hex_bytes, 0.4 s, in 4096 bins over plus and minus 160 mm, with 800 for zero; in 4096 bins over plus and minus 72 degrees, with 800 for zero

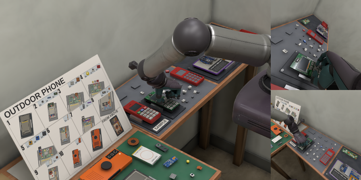R 93 1040 1380, 0 100 0, 69 0 72, 8, tips 17 30 106, 18 64 108, 7 43 72, -10 41 63, -21 39 58. Base. Camera 1071, -1 58 81, 100 2 0

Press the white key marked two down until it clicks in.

7FA7E47CD800800800E9C80080080080080080080080280E8027F5822800800800800800800
